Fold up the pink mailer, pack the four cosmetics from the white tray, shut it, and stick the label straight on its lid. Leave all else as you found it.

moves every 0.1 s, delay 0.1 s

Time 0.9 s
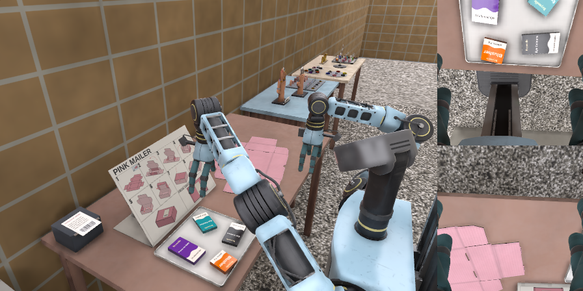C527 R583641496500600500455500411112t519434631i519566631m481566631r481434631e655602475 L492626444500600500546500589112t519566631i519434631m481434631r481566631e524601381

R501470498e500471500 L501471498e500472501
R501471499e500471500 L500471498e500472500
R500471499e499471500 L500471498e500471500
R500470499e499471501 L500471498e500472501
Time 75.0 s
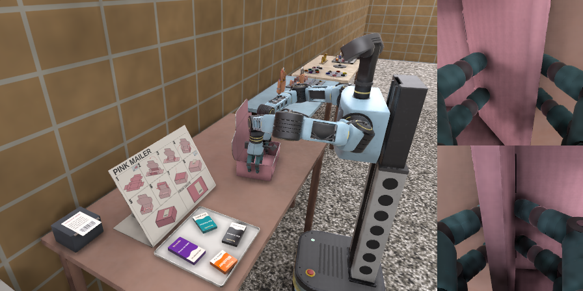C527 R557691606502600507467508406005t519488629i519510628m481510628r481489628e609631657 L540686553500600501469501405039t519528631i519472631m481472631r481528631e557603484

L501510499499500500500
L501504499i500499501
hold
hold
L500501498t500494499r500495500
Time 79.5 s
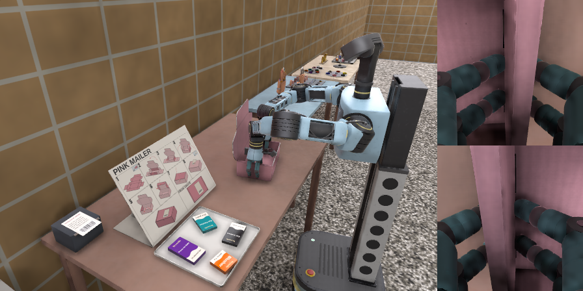C527 R557691606502600507467508406006t519488630i519510628m481510628r481489629e609631657 L539691550497600493469493405006t519511628i519490627m481489628r481511628e556604486

Lr500494498
Li500503499 B499503499
B497510497
B495520493
Lt500498499i500504499 B492532490
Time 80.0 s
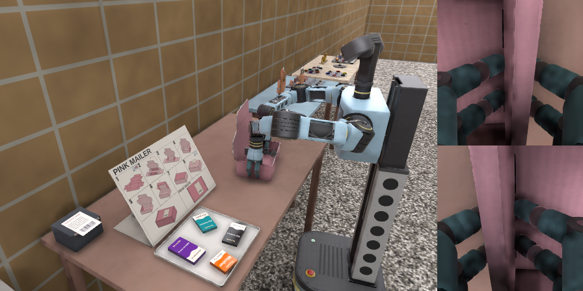C527 R557691606502600507467507406006t519488630i519510628m481510628r481489629e610630655 L539691549497600493469493405006t519511629i519489628m481489628r481511628e556604485

B490542487
Lr500495499 B488550484
B486556482
B485561481
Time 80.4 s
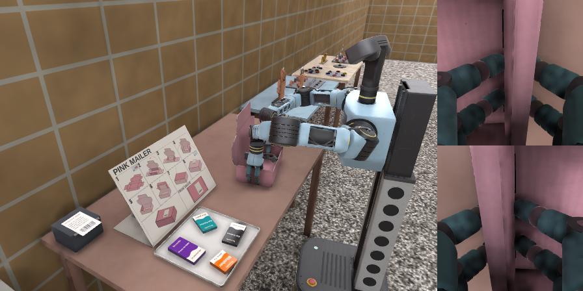C527 R558691589502600507463508408006t519488630i519510628m481510628r481489629e613631634 L537691534497600494465493407006t519511629i519489628m481489628r481511628e551604466

B485563480
B484564479
Ri500497499 B484563479
B486560480
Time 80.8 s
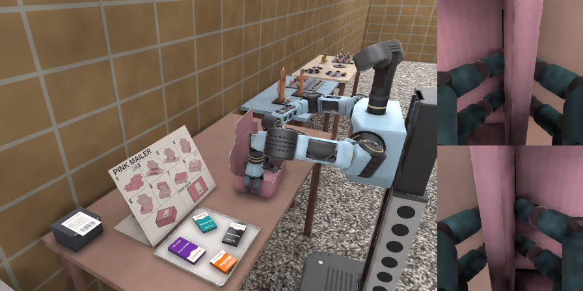C527 R559691570503600507458508410006t519488630i519510628m481510628r481489629e616631614 L535691515497600494460493409006t519511629i519489628m481489628r481511628e545604450

B487555482
B488549485
B490540487
B493530490
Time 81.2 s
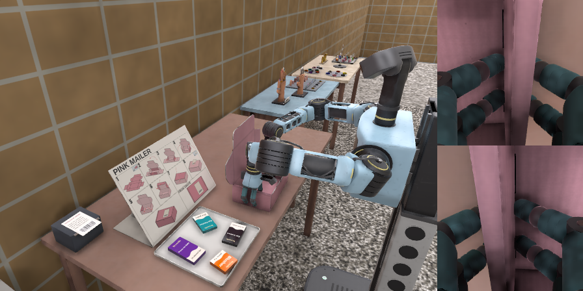C527 R558691548503600507453508412006t519488630i519510628m481510628r481489629e618631588 L531691495496600494454493411006t519511629i519489628m481489628r481511628e537604428

B495520493
B497509497
hold
hold
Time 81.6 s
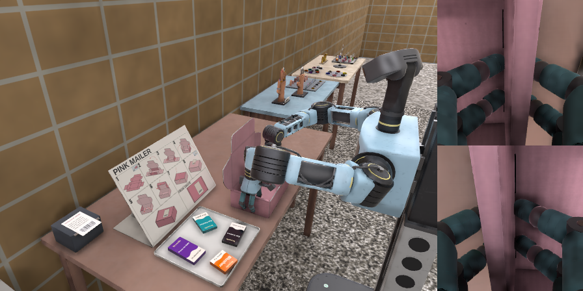C527 R557691542503600507451508413006t519488630i519510628m481510628r481489629e618631583 L529691490496600494453493412006t519511629i519489628m481489628r481511628e535604424

hold
Ri500496499 Lr500494498
hold
hold
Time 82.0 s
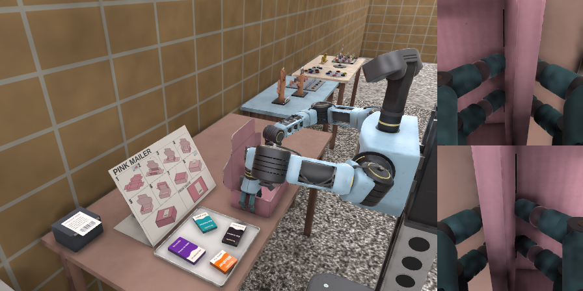C527 R558691542503600507451508413006t519488629i519510629m481510628r481489629e618631583 L529691490496600494453493412006t519512629i519490628m481489628r481511629e535604424

R501500500500500500500 L501500500500500500500
hold
hold
L501500500
R501500500
hold
hold
hold
Rm500494498
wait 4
Rt500501499i500498499m500498499r500503499 Lt500499500i500501500m500502500r500498499
Rt500499500i500501500m500501500r500499500 Lt500501500i500499500m500499500r500501500
Rt500497500i500503500m500503500r500497500 Lt500503500i500497500m500497500r500503500
Rt500495500i500505500m500504500r500495500 Lt500505500i500495500m500495500r500504500
Rt500486501i500515501m500515502r500485501 Lt500514501i500485501m500485501r500515501
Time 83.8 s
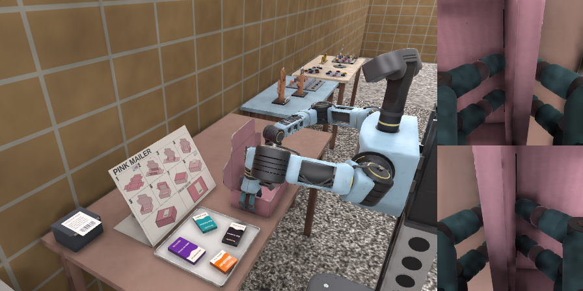C527 R558691542503600507451508413010t519486629i519512629m481512628r481487629e618631583 L529691490496600494453493412010t519514629i519488628m481488628r481513629e535604424

R501499500t500481501i500521502m500525502r500480502 Lt500526502i500473503m500473503r500527502
Rt500484501m500519502 Lt500525502i500473503m500474503r500527502
Rt500490501i500512501r500489501 Lm500480501
Rr500494501 Lt500508500
